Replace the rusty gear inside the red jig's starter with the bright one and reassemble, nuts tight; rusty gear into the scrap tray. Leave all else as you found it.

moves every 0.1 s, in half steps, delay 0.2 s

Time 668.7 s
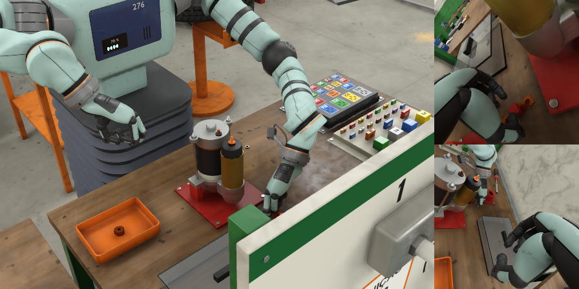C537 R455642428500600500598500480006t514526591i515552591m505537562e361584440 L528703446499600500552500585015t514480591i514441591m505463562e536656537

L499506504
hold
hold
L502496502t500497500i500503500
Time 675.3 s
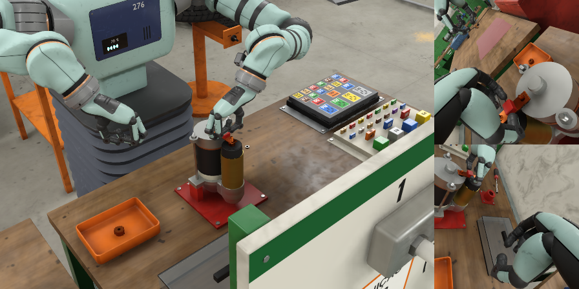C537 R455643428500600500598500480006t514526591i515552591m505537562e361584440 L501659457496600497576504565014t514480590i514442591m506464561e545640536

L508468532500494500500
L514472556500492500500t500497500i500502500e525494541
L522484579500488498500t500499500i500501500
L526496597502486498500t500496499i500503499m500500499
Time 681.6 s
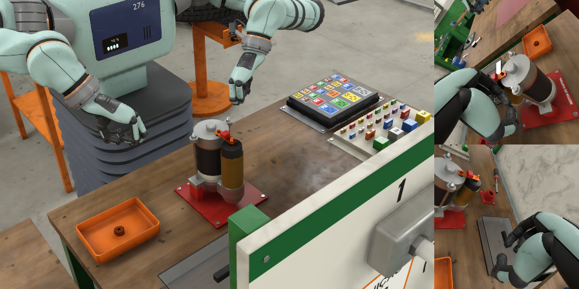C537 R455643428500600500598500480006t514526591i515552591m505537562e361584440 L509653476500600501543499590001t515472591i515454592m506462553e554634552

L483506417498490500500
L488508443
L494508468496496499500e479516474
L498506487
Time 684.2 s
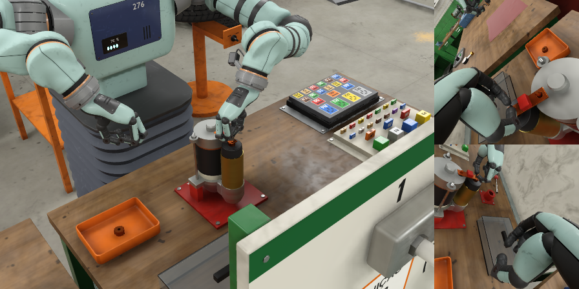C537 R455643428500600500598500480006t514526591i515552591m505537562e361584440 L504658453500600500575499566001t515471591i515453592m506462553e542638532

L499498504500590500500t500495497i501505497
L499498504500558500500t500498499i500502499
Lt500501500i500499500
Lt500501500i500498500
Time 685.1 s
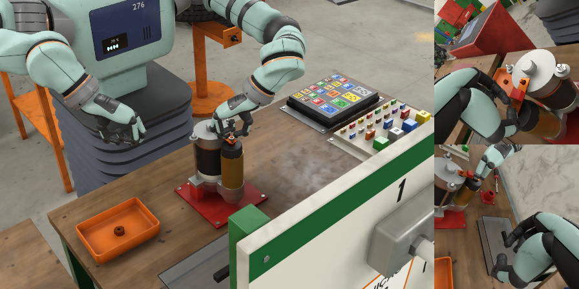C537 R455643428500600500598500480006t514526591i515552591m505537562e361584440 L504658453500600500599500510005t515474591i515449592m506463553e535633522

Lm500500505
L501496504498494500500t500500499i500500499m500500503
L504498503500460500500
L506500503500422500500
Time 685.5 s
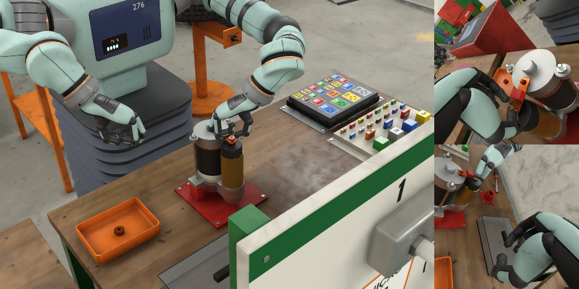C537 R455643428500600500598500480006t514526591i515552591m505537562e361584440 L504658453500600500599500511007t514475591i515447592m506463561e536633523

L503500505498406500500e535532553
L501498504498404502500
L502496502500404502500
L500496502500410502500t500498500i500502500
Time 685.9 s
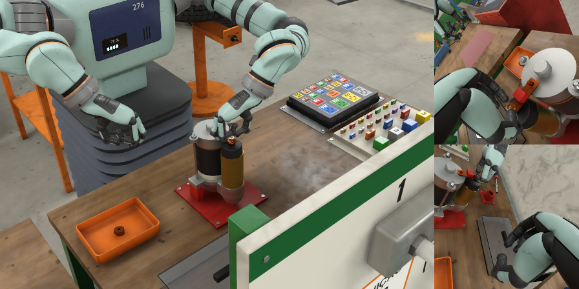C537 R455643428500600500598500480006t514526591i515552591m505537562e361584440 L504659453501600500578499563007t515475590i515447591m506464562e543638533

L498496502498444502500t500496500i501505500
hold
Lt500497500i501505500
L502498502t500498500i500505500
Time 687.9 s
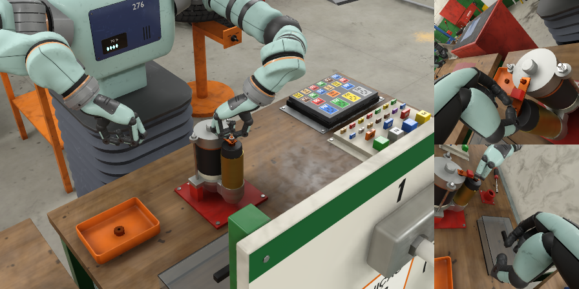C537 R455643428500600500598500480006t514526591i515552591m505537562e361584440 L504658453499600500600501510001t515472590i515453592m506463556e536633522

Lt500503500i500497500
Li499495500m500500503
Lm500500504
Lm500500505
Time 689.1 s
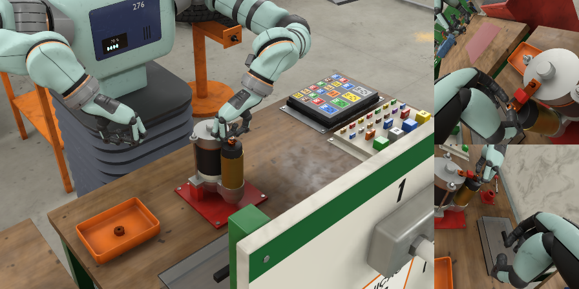C537 R455642428500600500598500480006t514526591i515552591m505537562e361584440 L505659453501600501572499570007t515475590i515446592m506464562e544637533

L498496500500444502500t500495500i501505500
L498496500500480500500i501505500
Lt500497500i501505500
L501498504t500498500i500505500
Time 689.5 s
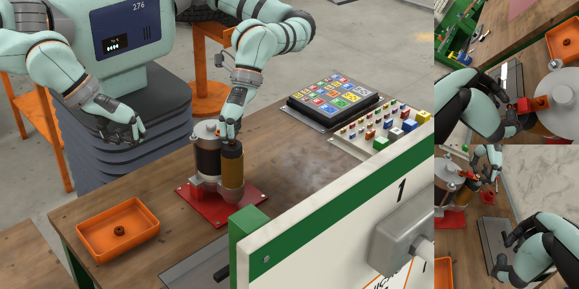C537 R455642428500600500598500480006t514526591i515552591m505537562e361584440 L504659453500600500536500593002t515471590i515450592m506464562e546635537

Lt500503500i500505500
Lt500501500i500502499
Lt500499498i501504497m500500499
Lt500496498i501504497m500500497
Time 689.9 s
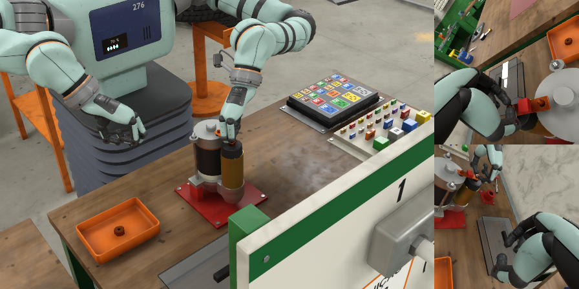C537 R455643428500600500598500480006t514526591i515552591m505537562e361584440 L504658453500600500536500593001t515472591i515453593m506464562e546635537

Lt500495498i501506497
L501496504500508500500t500495498m500500497
L501498504500542500500t500494498i501507497m500500497e489514492
L499498504500576500500i502507496
L499498504500592500500m500500497
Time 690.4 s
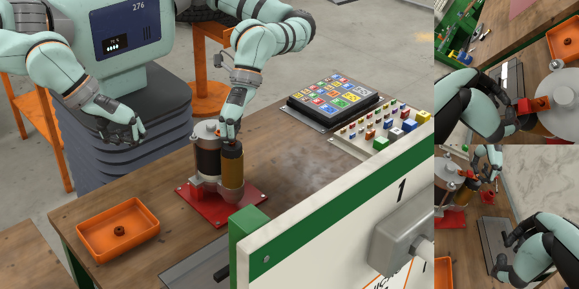C537 R455643428500600500598500480006t514526591i515552591m505537562e361584440 L504659453500600500542499591000t515471590i515453592m506463559e545636536

L500498502500598502500
L499498504500598502500t501495497m500500497
L499498504500590500500t501496498i500506497
L500498502498556500500t501499499i500502499m500500501
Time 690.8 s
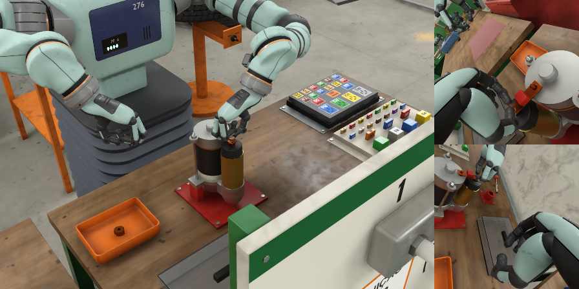C537 R455643428500600500598500480006t514526591i515552591m505537562e361584440 L504659453500600500590500543000t514471590i517453592m506463556e540634527

L500498502498520500500t500501500i500499500
L501498504i500498500
Lt499502500i500497500
Lt500503500i500496501
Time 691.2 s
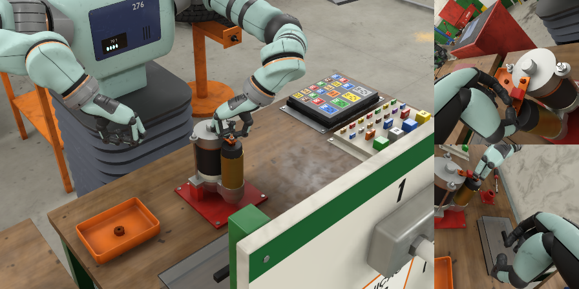C537 R455643428500600500598500480006t514526591i515552591m505537562e361584440 L504659453500600500600500510001t515472590i517453592m506463556e536632523

Lt500503500i500495501
Li500495501
Li500495501
hold
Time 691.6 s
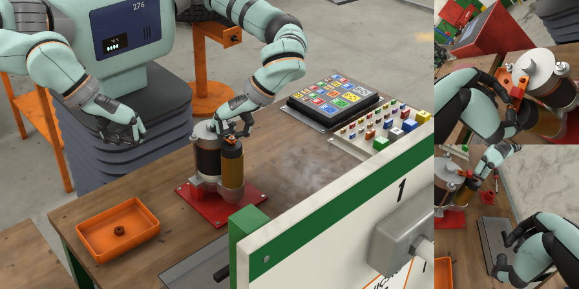C537 R455643428500600500598500480006t514526591i515552591m505537562e361584440 L504659453500600500599500510005t514474590i517450592m506463556e536632523

L499498504500494500500
L501498504500460500500e516520521
L503498505500424498500
L505496505500408500500i499500499m500500502
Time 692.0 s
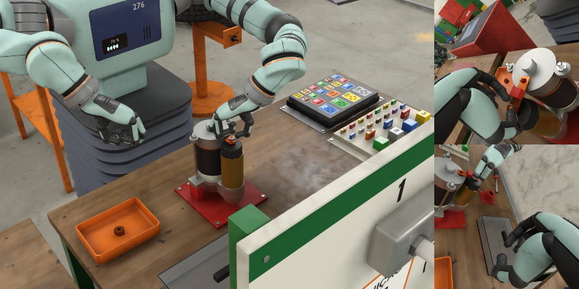C537 R455643428500600500598500480006t514526591i515552591m505537562e361584440 L504659453500600500599500516007t514475590i517446592m506463556e538634525

L503496505498406502500m500500504
L501498504498406502500i498501499m500500504e523506537
L500498502500412500500t501498500i499503500m499500504
L498496500500442500500t500495500i499505500
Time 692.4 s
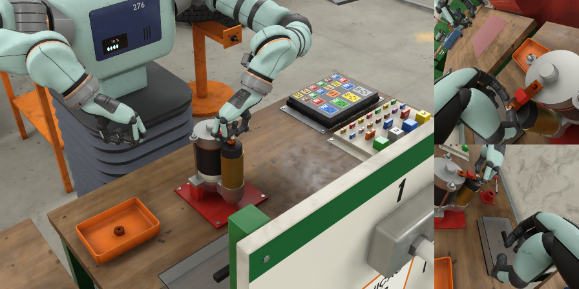C537 R455642428500600500598500480006t514526591i515552591m505537562e361584440 L505659453500600500566500575008t514475590i516446592m506464559e545636535

L498496500500478502500t500496500i500505500
Li500505500m500500501
L502498502500500500500i501505500
Lt500504500i501505500
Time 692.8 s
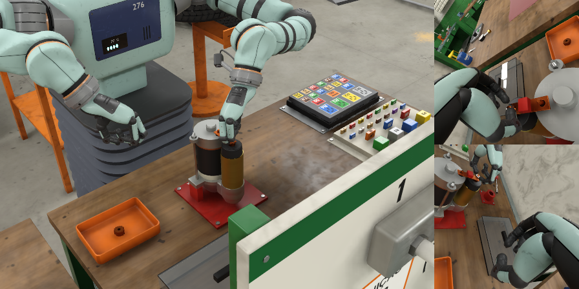C537 R455643428500600500598500480006t514526591i515552591m505537562e361584440 L504659453500600500537500593002t514471590i515450592m505464562e546635537

Lt500502500i500501500
L499498504500506500500t500499499i500503498
L499498504500540500500t501495498i501504497m500500498
L499498504500576500500t501496499m500500497
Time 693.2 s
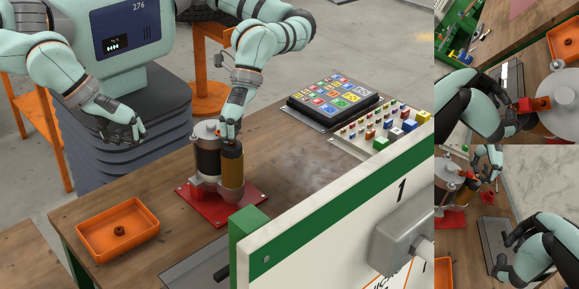C537 R455643428500600500598500480006t514526591i515552591m505537562e361584440 L504659453500600500537500593002t514473590i516453592m505464562e546635537

L499498504500594500500t501496499i501505498e474508467
L499498504500598500500t500495498m500500497
L499498504498596500500i500506497m500500497
L499498504498590500500i500505498m500500498
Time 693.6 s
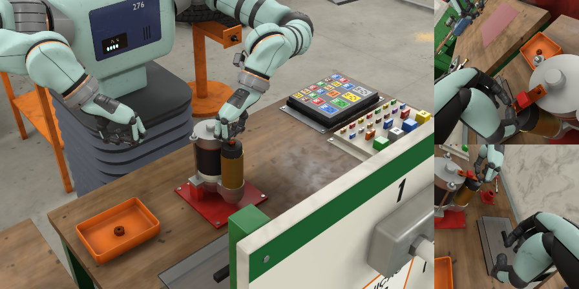C537 R455643428500600500598500480006t514526591i515552591m505537562e361584440 L504659453500600501581499559001t515472590i516453592m505464560e542635530

L501498504500556500500t500498499i500502499m500500501
L502498502500520500500t500501500i500499500
Li500498500
Lt500503500i500497500m500500501
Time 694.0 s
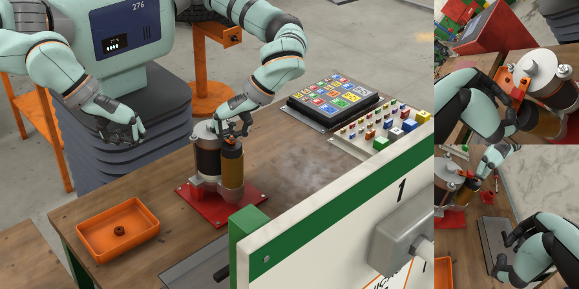C537 R455643428500600500598500480006t514526591i515552591m505537562e361584440 L504659453499600500599501510001t515472590i515453592m505464558e536632523

Lt500503500i500497500
Lt500503500i500497500
Lt500501500i500496500m500500501
L499498504500492500500m500500502
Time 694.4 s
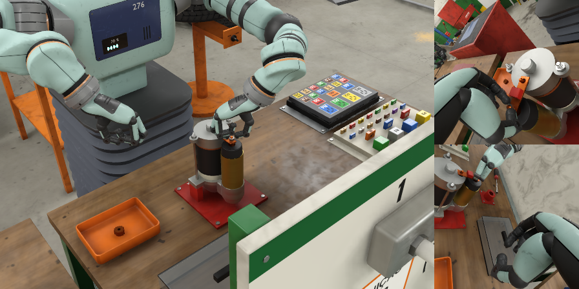C537 R455643428500600500598500480006t514526591i515552591m505537562e361584440 L504659453500600500600500510005t515474590i515450592m505464559e536632522

L501498504500458500500i499498500m500500502
L503498505500424500500m500500502
L505496505500408500500e537524554
L503496505498404500500
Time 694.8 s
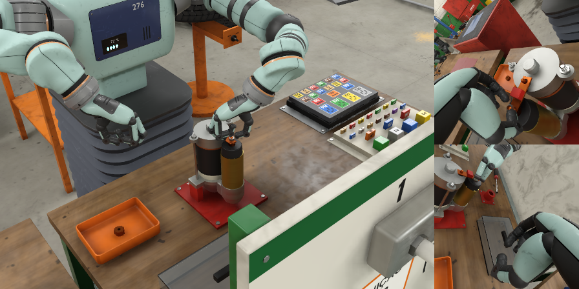C537 R455643428500600500598500480006t514526591i515552591m505537562e361584440 L504659453500600501595500531007t515475590i515447592m505464561e541634528

L499496504498404500500
L498496502500410502500t500498500i500503500
L500498500500444502500t500495500i501505500
hold
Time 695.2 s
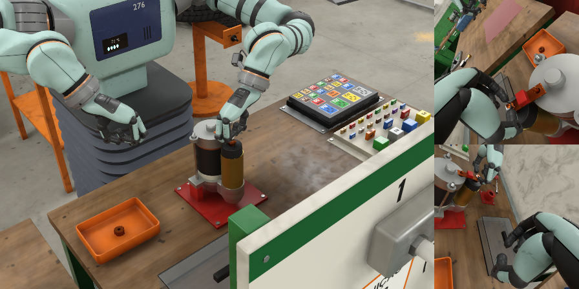C537 R455642428500600500598500480006t514526591i515552591m505537562e361584440 L504659453501600500551499586007t515475590i515447592m505464562e547634537

L500498502i501505500
L500496502500500500500t500498500i500505500
Lt500502500i500501500
Lt500499499i500503498
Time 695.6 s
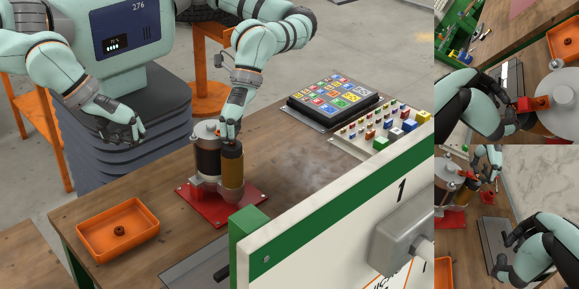C537 R455643428500600500598500480006t514526591i515552591m505537562e361584440 L504659453500600500536500593000t515471590i516452592m505464562e547633537

L501498504t501497498i501504497m500500498
L501498504500506500500t501498499i501503498m500500497
L499498504500540500500t500496498i501505497e491514492
L499498504500576500500t500495498i501506497m500500497
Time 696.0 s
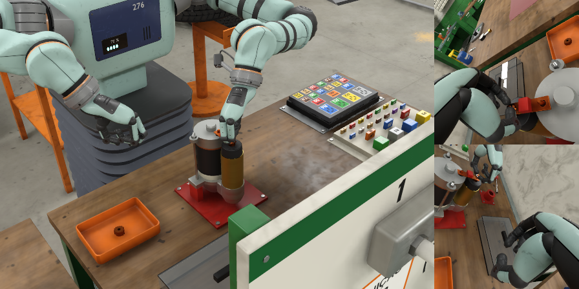C537 R455643428500600500598500480006t514526591i515552591m505537562e361584440 L504659453500600500538500593000t515471590i516453592m505464560e547633537

L499498504500594500500m500500497
L499498504500598500500t500494498i501507497
L499498504500598500500t501493497m500500497
L500498502498590500500t501495497i501506497
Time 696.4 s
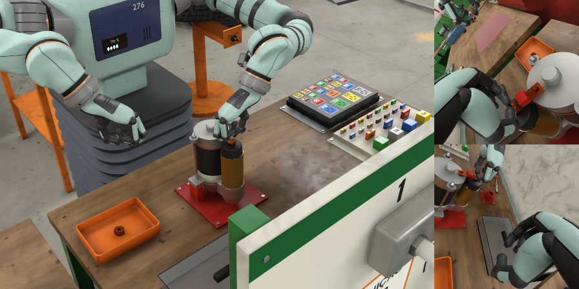C537 R455643428500600500598500480006t514526591i515552591m505537562e361584440 L504659453500600501586499551000t514471590i515453592m505464557e542634530

L500498502498556502500t500498499i500502499m500500501
L500498502500518500500t499500500i500499500
Lt499501500i500498500
Lt500502500i500497500
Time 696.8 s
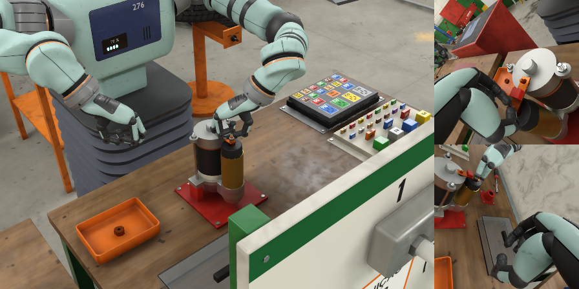C537 R455643428500600500598500480006t514526591i515552591m505537562e361584440 L504659453499600500599501510001t515472590i515453592m505464556e537631523

L499498504500500500500t500503500i500496500
Li499495500m500500502
Lm500500504
Lm500500504
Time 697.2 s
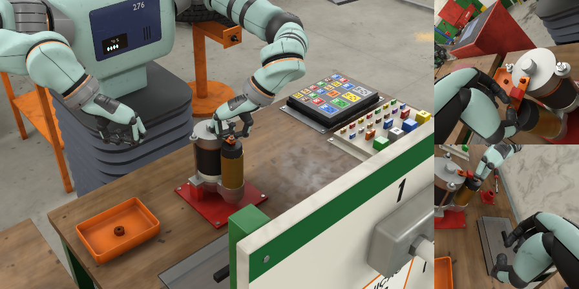C537 R455643428500600500598500480006t514526591i515552591m505537562e361584440 L504659453500600500599500510005t515474590i515449592m505464558e537631523

hold
L502498502500494500500m500500502
L504498503500460498500
L503498505500422498500e535528549
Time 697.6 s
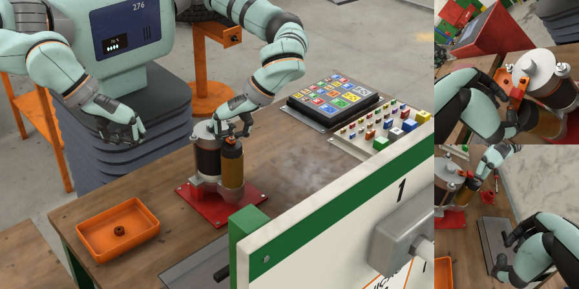C537 R455643428500600500598500480006t514526591i515552591m505537562e361584440 L504659453500600500599500512007t514474590i515446592m505464561e537631523

L503496507498406500500
L503496505498404502500
L502496502498404502500
L498496502500410502500t500498500i500503500e516492523
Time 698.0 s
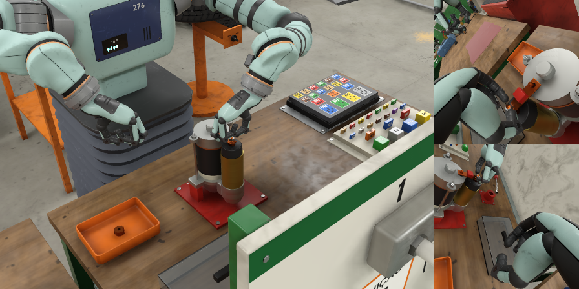C537 R455642428500600500598500480006t514526591i515552591m505537562e361584440 L505659453501600500572499570007t514475590i515446592m505464562e545635534

L498496502500446502500t500495500i500505500
L500498500500480500500t500496500
L500498502500496500500i501505500
Lt500498500i501505500
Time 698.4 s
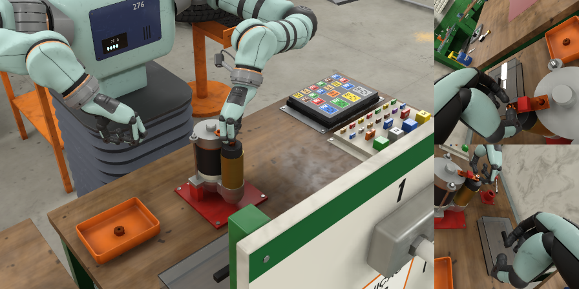C537 R455643428500600500598500480006t514526591i515552591m505537562e361584440 L504659453500600500536500593002t514471590i515450592m505464562e547633537

Lt500503500i501505500
Lt500501499i500502499
Lt501498498i501504497m500499499
Lm500500498
Lt501496499i501505498m500500497
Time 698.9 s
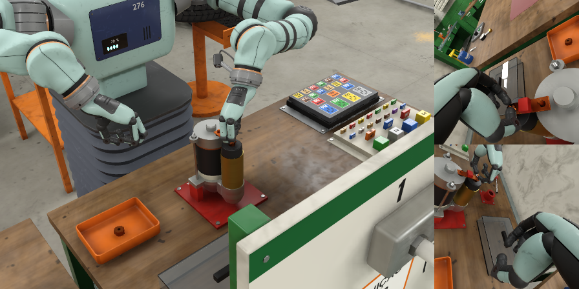C537 R455643428500600500598500480006t514526591i515552591m505537562e361584440 L504659453500600500536500593001t514472590i516453592m505464562e547633537

L501498504500508500500t500495499i500505498
L499498504500542500500t500495498i500506497m500500497
L500500502500576500500i501507496m500500497
L502500502500592500500t501494497
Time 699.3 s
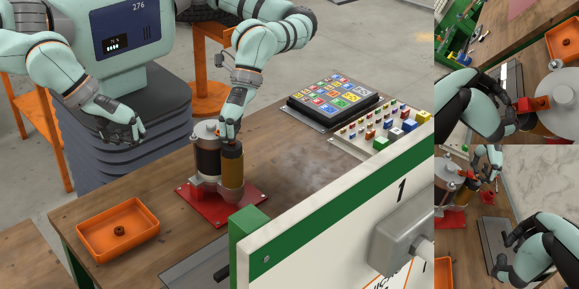C537 R455642428500600500598500480006t514526591i515552591m505537562e361584440 L504659453500600500548500588000t514471590i515453592m505464559e547634536

L500500502500596500500t501493497i502508496m500500497
L500498502500598500500
L499498504500592502500t501494498i501506497
L499498504498558502500t500498499i500502499m500500501
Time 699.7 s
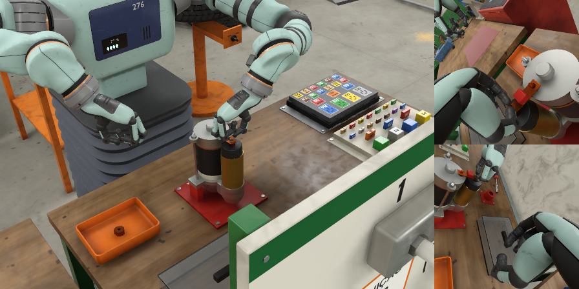C537 R455643428500600500598500480006t514526591i515552591m505537562e361584440 L504659453500600501596500527000t515471590i517453592m505464555e541632527

L500498502498522500500t500501500i499499500
Lt500501500i500498500
Lt500502500i499497500
Lt500503500i499496500
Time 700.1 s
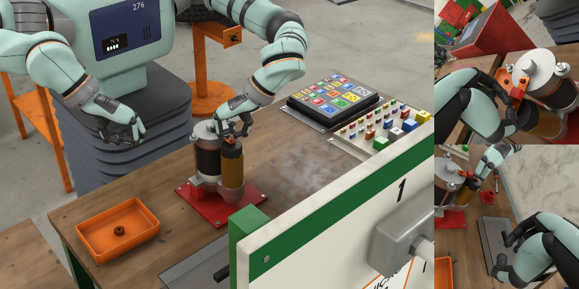C537 R455642428500600500598500480006t514526591i515552591m505537562e361584440 L504659453500600500600500510001t515472590i516453592m505464556e537630523

Lt500502500
Lt500501500i499497500m500500503
L501496504500492500500m500500504
L503498505500460500500m500500505
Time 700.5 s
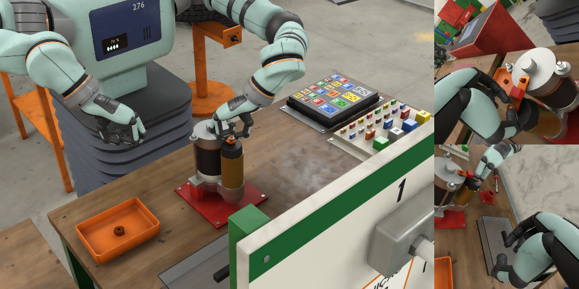C537 R455643428500600500598500480006t514526591i515552591m505537562e361584440 L504659453500600500600500510005t515474590i515449592m505464557e537630523

L505498505500424500500e534526547
L503496507500408500500
L501496506500404500500
L499498504498406500500
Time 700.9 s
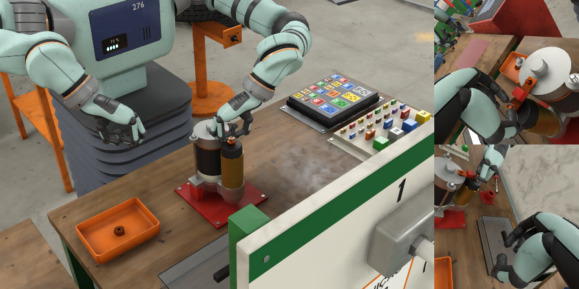C537 R455643428500600500598500480006t514526591i515552591m505537562e361584440 L504659453501600501584499555006t515474590i515448592m505464562e543634531

L500498502498412502500t500497500i500503500m500500501e518494524
L500496500500444502500t500495500i501505500
L500498498500478500500
L500498500500494500500i501505500
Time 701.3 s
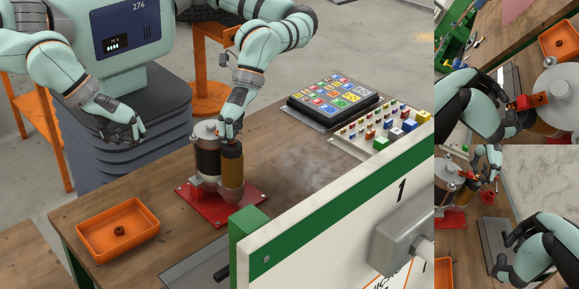C537 R455643428500600500598500480006t514526591i515552591m505537562e361584440 L504659453500600500539500592003t515472590i515450592m506464562e548632537

Lt500502500i500505500
Li500501499
Lt501498498i501504497m500500499
L501498504500508500500t501496498i501504497m500500497
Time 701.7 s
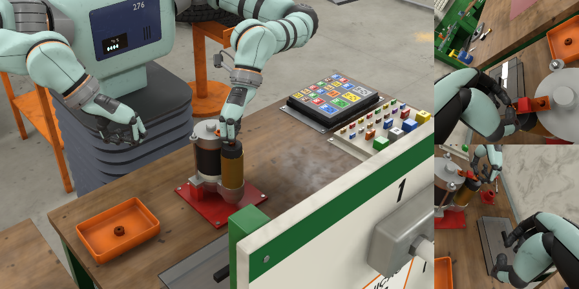C537 R455643428500600500598500480006t514526591i515552591m505537562e361584440 L504659453500600500536500593001t514472591i515453592m506464562e547632537

L501498504500540500500t501495498i501505498
L499498504500576500500m500500497
L499498504500594500500t500495498i501506497m500500497
L499498504500598500500t500494497i501507496
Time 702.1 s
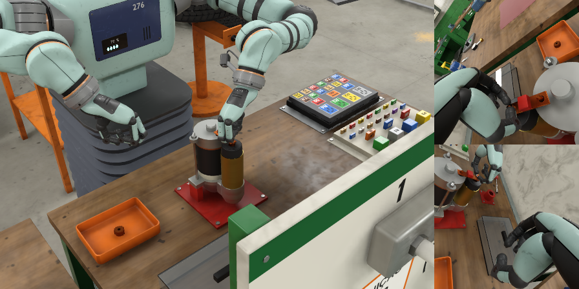C537 R455642428500600500598500480006t514526591i515552591m505537562e361584440 L504659453500600501562499579000t515471590i516453592m506464560e546633535

L499498504500598500500t500493497i501508496m500500497
L499498504500590502500t501495498i501506497
L500498502498556502500t500498499i500502499m500500501
L502498502498520500500t500501500i500499500
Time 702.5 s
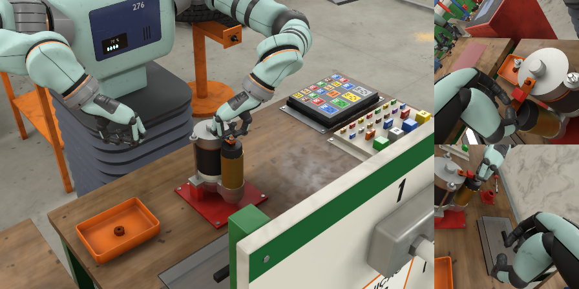C537 R455643428500600500598500480006t514526591i515552591m505537562e361584440 L504659453500600500598500519000t515471590i516453592m506464556e539631525

L501498504t500501500i500498500
Lt500503500i500497500
Lt500503500i500497500
Lt500502500
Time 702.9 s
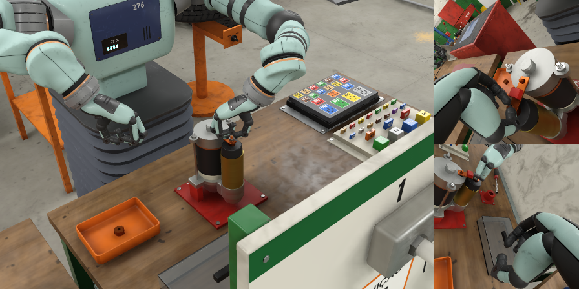C537 R455643428500600500598500480006t514526591i515552591m505537562e361584440 L504659453500600500600500510002t515472590i516451592m506464558e537630523

Li500497500m500500501
L499496504500494500500m500500502
L501498504500460500500i499498500m500500503
L506498503500422498500e534524547
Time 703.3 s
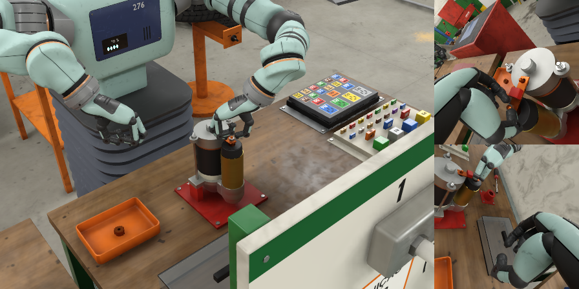C537 R455643428500600500598500480006t514526591i515552591m505537562e361584440 L504659453500600500599500512006t515474590i516448592m506464559e538630523

L505498505500406500500m500500502
L501496504498404502500
L499496504498404500500t500499500
L500496502500410502500t499497500i500503500m500500501
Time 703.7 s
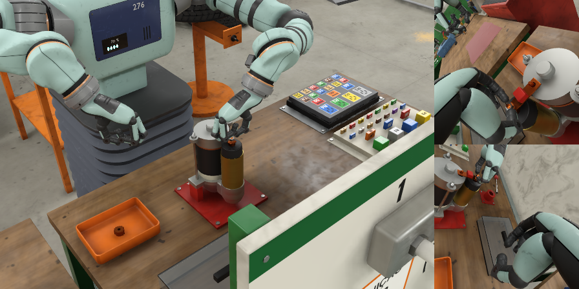C537 R455642428500600500598500480006t514526591i515552591m505537562e361584440 L505659453501600500572499570006t515474590i515447592m506464561e545633534

L498496500500444502500t500495500i501505500
hold
L500498502500496500500t500497500i501505500
Lt500503500i500505500
